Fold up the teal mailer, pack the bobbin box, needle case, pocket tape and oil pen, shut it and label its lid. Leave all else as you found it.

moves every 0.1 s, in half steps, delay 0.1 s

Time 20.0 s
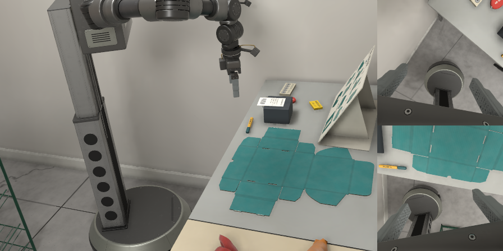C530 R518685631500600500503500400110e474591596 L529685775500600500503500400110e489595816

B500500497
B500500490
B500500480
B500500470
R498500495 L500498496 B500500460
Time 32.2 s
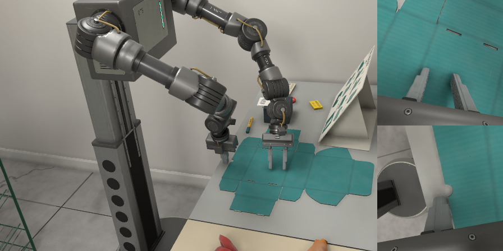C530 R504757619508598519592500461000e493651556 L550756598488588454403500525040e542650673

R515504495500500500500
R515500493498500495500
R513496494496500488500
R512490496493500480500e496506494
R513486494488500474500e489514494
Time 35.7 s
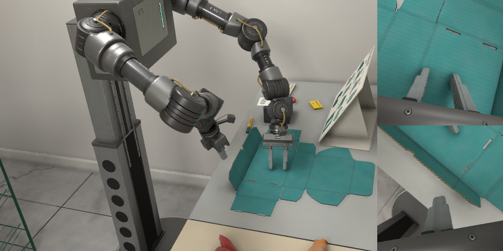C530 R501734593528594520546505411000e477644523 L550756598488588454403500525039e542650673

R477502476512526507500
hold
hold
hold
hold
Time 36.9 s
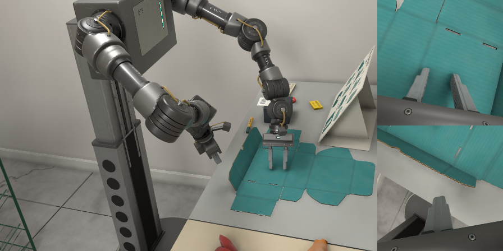C530 R497735589528594522532513406000e467645515 L550756598488588454403500525039e542650672

R519600460505516504500
R525596450505516504500e464542499
R533550453502508501500
R544506457497502501500
R551486462492500503500
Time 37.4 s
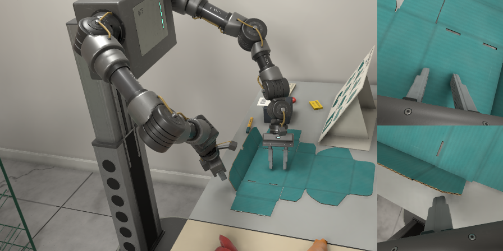C530 R501749582527594522524515404000e462652515 L550756598488588454403500525039e542650673

R562474472490500505500
R570472484490502505500
R575480505490502505500e567474543
R575488522490502505500
R570498541492500505500
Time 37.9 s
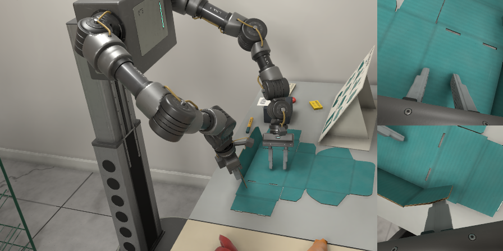C530 R514744577525596515522509403000e471646518 L550756598488588454403500525039e542650673

R557506554492500503500
R539512560493500502500
R522516562493502502500
R504518557495500502500e532516561
R495518552495500502500
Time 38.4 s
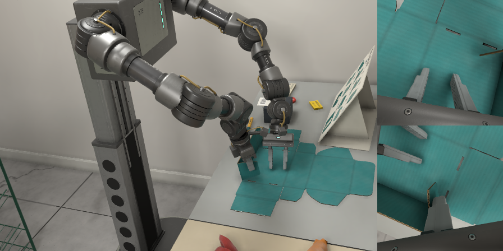C530 R526745589522597508522503402000e485647535 L550756598488588454403500525039e542650673

R486518542
R486516531
R487512518
R493508512
R515502506
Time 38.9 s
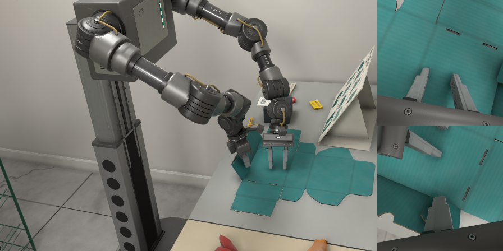C530 R523748599521598506522501402000e488651543 L550756598488588454403500525039e542650673

R540496500
R560488489
R561484480500498500540 L497520503502496501500
R551490485503484499540e514476503 L501502513500480504500
R538504495504468495540e510482502 L505478527499462508461
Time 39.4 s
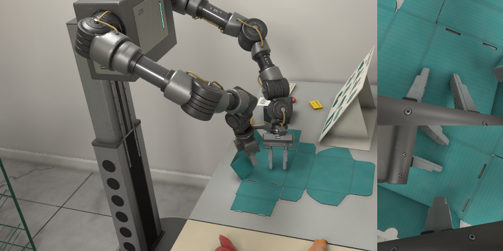C530 R531746598521598506522501403000e490649546 L550756598488588454403500525039e542650673

R535514503505450493540 L510452547496442509500
R537516510505440491533 L513432556492430510500e537476617
R539516510508434490500 L505440570491424512500e522490622
R538518508508434490500 L499454577491422514500e508500614
R539518504508434490500 L493466581491420514500e497510610
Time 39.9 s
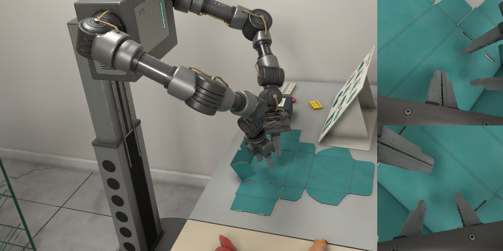C530 R540749599521596519558503419050e492646548 L552746609505586449402493480000e549647694

R539520504506434489500 L492472583491422514500e490512601
R534516506506442489500 L491474586492424514500e484514592
R528512506505454491500 L492474589492422514500e481512583
R516506504504472495500 L489474590493422512500e479514573
L488474587491424512500e478512564
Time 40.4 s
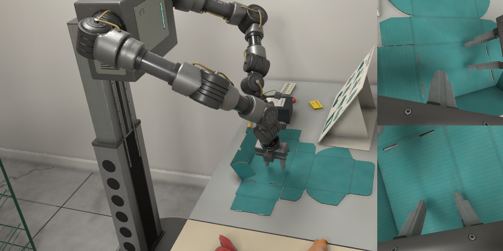C530 R549753600515593533590501457050e495646556 L550738629528584454436480426000e546650718

L486476587491424512500e477512555
R499502497 L476480585493426512500e477514545
R498510499 L446496569496440509500
R498518499 L416516552498458506500e454558521
R497522501 L403544530499478502500e462554505
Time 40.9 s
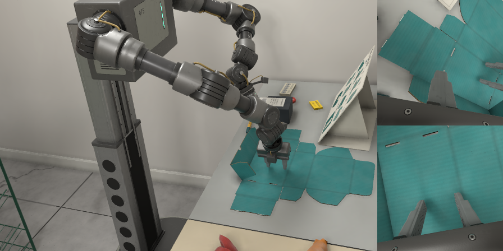C530 R550754600514593535592500462050e496647558 L545733650543585470492471405000e540653731

R500518500 L414562519503492499500e490526475
R500518500 L453572512e516502453
R500524500 L499574508e518496453
L523554502500500500500e510500474
L517528500
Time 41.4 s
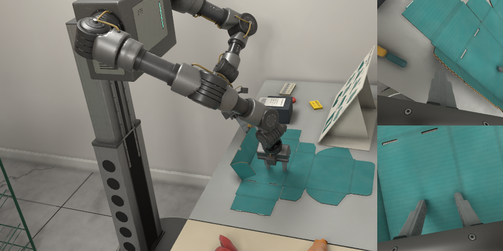C530 R550756600515592535592500462050e495649561 L529746655546585476501472404000e538660726

hold
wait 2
R500524500
L505502498
L508504497
L510504497
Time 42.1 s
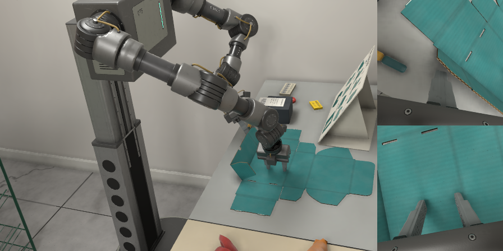C530 R550756600515592535592500462050e495649561 L531750655546585475501472404000e538660724

hold
hold
hold
L527492502497500501500
L551482500497502503500
L565472486494502504500e514468520
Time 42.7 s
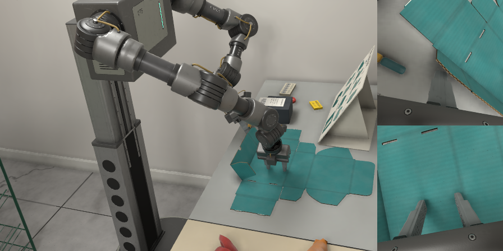C530 R550756600515592535592500462050e495649561 L532749655546585475501472404000e538660725

L560470467494502504500e517474500
L548472446492502503500e516486476
L537480431
L519492422495502502500e497522458
L504502422495502502500e488534457
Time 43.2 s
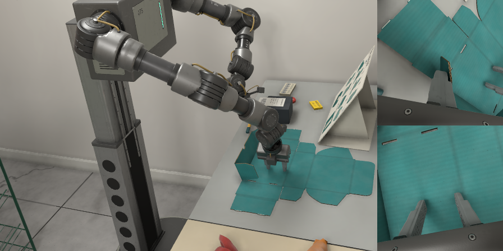C530 R550756600515593535592500462050e495649561 L544743646543585470500467406000e542655724

L486512430494502504500e481540461
L475516441495502502500e475544469
L465520452495502502500
L462524466
L465522478497500501500
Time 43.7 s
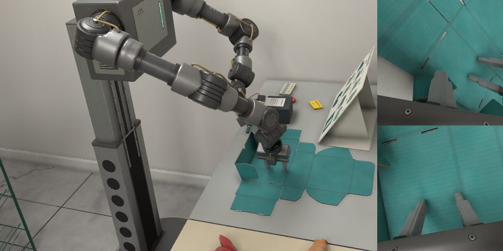C530 R550756600515593535592500462050e495649561 L540745631541585466499463407000e537664716

L472520489
L480516497
L491512496
L510506485
L530498471
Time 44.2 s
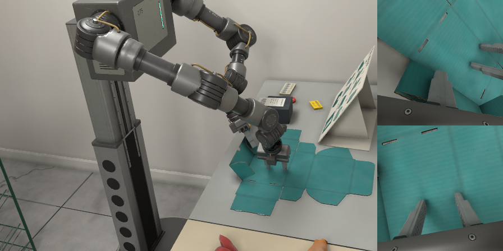C530 R550756600515593535592500462050e495649561 L533748628541584465499462407000e535668713

L550488465e509492478
R499520497 L558482471e513486482
R495496485499504502500 L562482489504504500500e517482489
R493470467500512500460 L560490510511506498500e516480497
R496460443501536498460 L565490525517510496500
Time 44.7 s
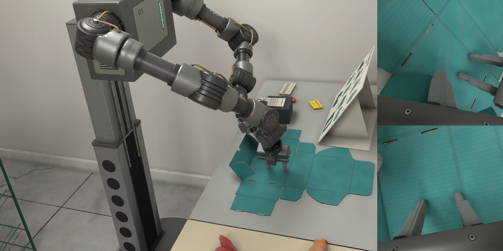C530 R550756599515593535592500461050e495649559 L543745623541584465499463407000e536666709

R500462432501560496460 L568488530520512493500
R501478423501574496460 L573486534522512493500
R508486424502580494471 L576488537522514493500
R510494423500580494500 L578488536522514493500e526462493
R509496424500580494500 L578490536522514493500e526462488
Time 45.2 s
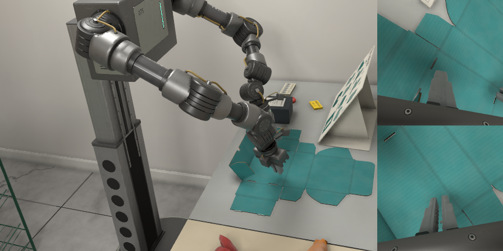C530 R550748583531592525564499424001e488646539 L559743630542587475488478403000e541660709

R506494423502578494500 L579488534522512493500e525464486
R502494422502580494500 L578492536522512493500
R502494422502580494500 L575500533519510494500
R504492422502580494500e483516494 L574514530514508497500
R502494422501580496500e489514500 L570532524508504497500
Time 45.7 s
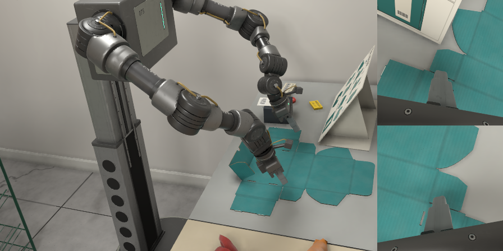C530 R551747565544590500503498400000e479651531 L578741638544588486477496403000e547652707

R501500425500576496500e495518509 L561548521
R499526446500558496500e496530522 L538556512
R501546468499538497500 L518552505500500500500
R500542489500518500500 L503534499
hold
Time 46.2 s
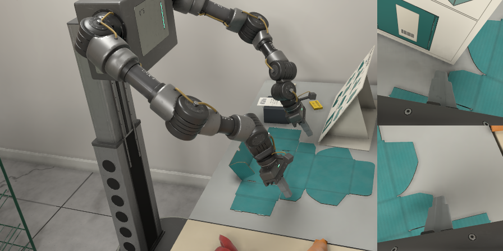C530 R552751550541589477451500413000e478656534 L590751642545588488475500403000e545654702

R500502500
hold
hold
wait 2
R499498504 L497498501
L496498500
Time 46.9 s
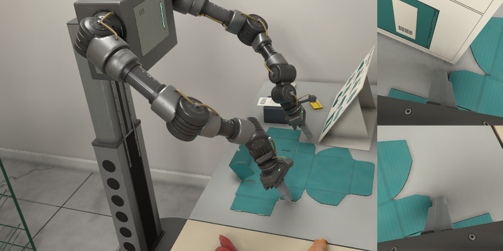C530 R552753549540589476449500414000e478658536 L590753642545588488475500403000e545655702

hold
hold
hold
R499512502501500498500 L497514497
R499524502 L496524494
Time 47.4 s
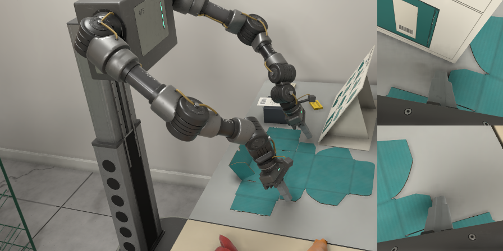C530 R552753550540589476449500414000e478658535 L590753642545588488475500403000e545655702

R500524506 L495524492
R503512508 L495512490
R504504512 L493504489
R504502512 L493502489500502500500
R504496512 L495496490
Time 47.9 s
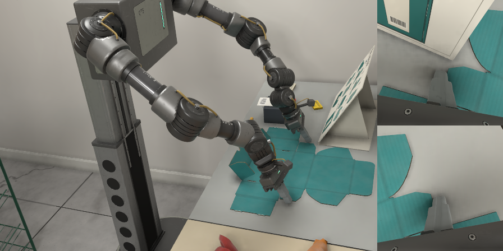C530 R552756551541588476449500414000e478660538 L589756640545588488475500403000e543658699

R505490510 L497490490
R505478510 L497478490
R506468513 L494470487e512482502
R507458522 L491458479
R512452530503498499500e513478494 L486450469497502501500
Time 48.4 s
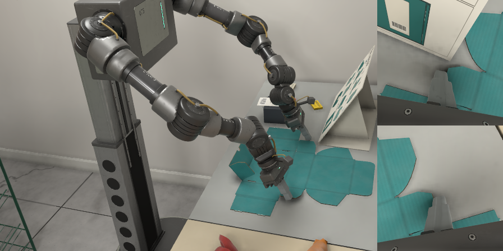C530 R552752552540588475449499414000e478659537 L589752640546588489475501403000e544656700

R521450546510490495500e511474489 L482450452490510503500
R528456562516480491500e506478485 L477458438483520506500
R535478577524472488500e498492489 L470478420473528509500
R538504587528470487500e497506501 L466502410470530512500
R538520574531478486500e496516511 L472518421470522512500
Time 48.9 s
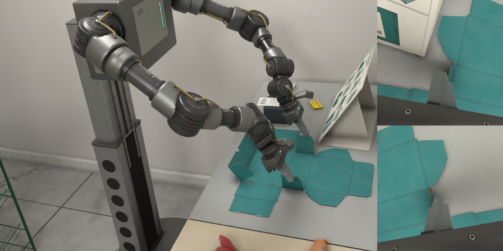C530 R557743564547588489460510409000e480654534 L583743627540588474463489408000e547651701

R531526570528486487500 L473528430470514512500
R524536556526492488500 L474538445472508511500
R518542548524492488500 L480542456476506508500
R513540533521494491500 L486540469480506507500
R507534520515496493500 L493536480485504505500
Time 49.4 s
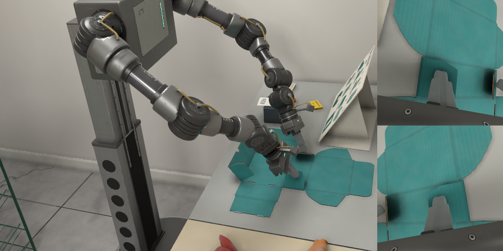C530 R564751579555582513472534410000e479660540 L578751613529582451456466417000e542658698

R505522508508498495500 L495526490490502505500
R498508506503498497540 L498518495493502502500
R476494512502500501540
R454484525499500504540
R439486537489504513540e494492476
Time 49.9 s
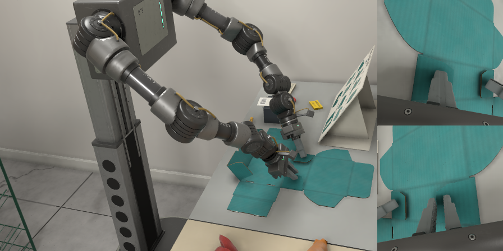C530 R562752582558580519474539412022e477664542 L577754611526579444455459421000e539663696

R442490551478506524540
R459502562466506532540
R476512564461508536538
R488514555463508535500
R488512543470508529500
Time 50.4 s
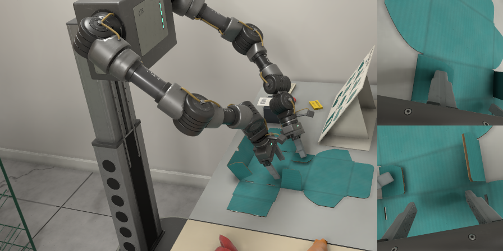C530 R551752595540592497464513408094e482663549 L577754611526579444455459421000e539663697

R491514522480504518500
R495518509
R501522498
R503522499 L501508503502498501540
R503522499 L505480510502498501540
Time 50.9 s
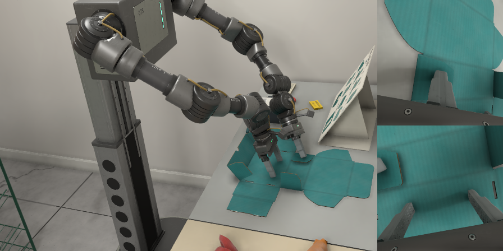C530 R550756599530594486461499408095e488663568 L577754611526579444455459421000e539663697

R501526498 L508446518502502501540e529460537
L514418531508514497540e546434547
R501526496 L516412532515528493540
L512444526526546488540
L508480518534560483540
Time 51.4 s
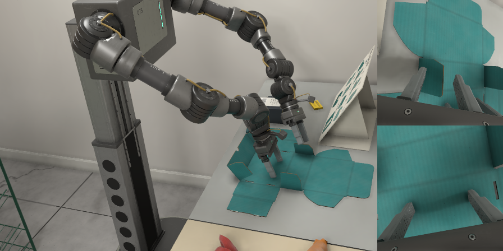C530 R550756599531594487461500408095e488663568 L578739616523581447445466424056e546653704

L504504512538568480540
L504510512538570478532
L503510514538570478500e516450435
L505510515538570478500
L508508514538568478500
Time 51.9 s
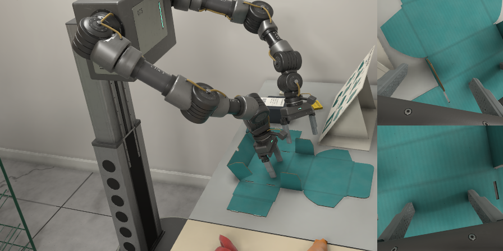C530 R550756599531594487461500408095e488663568 L578739619513592463408498461110e551641694

L508510514539568481500
L508510514539568481500
L508508514538566480500
L507508511532560482500e489488449
L509506510527548485500e489498466
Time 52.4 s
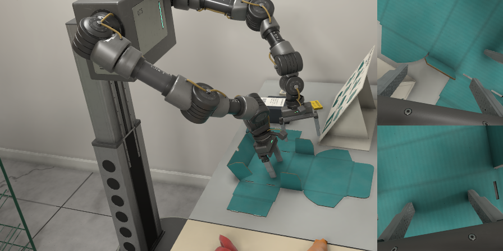C530 R550756599531594487461500408095e488663568 L578740623516598486404518519110e551633678

L509506505516530491500e494504483
hold
hold
L504504500
hold
L502520494500500500500
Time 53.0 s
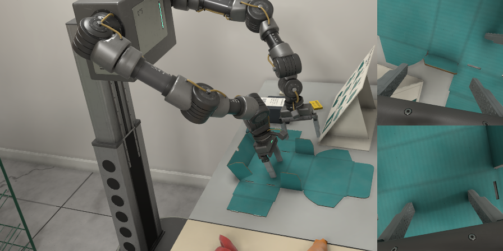C530 R550756599531594487461500408095e488663568 L579740624519598492410521538110e550633674

L497550486500504500500
L490566486e471560480
L488560493
L488532504501500503500
L485504507503500508500
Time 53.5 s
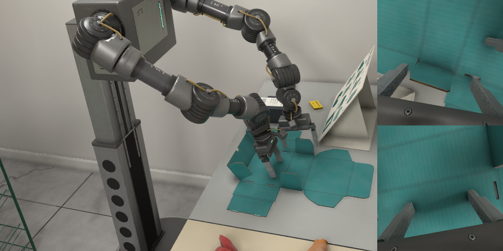C530 R550756599531594487461500408095e488663568 L576750622519598492411521540110e546641671

L482478508506500513500
L476466512508500518500
L470462516509502523500
L465462519512502526500
L459468523513504528500
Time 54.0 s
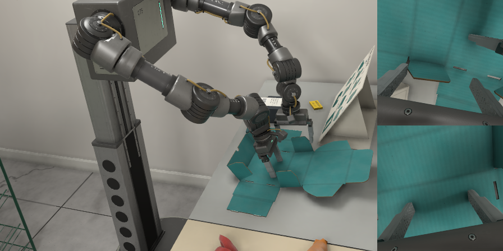C530 R550756599531594487461500408095e488663568 L571743624508600496409509541110e548637672

L457472524513504527500
L454480525510506523500
L451490526508506518500
L453500527506508513500
L455510528503508508500
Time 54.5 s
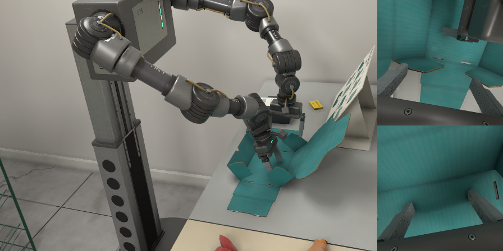C530 R550756599531594487461500408095e488663568 L561736629494600503410494544110e550632674

L455514528505506510500
L451516528510504519500
L458518525511504521496
L473520515508504514500
L492520505502502505486e497502497
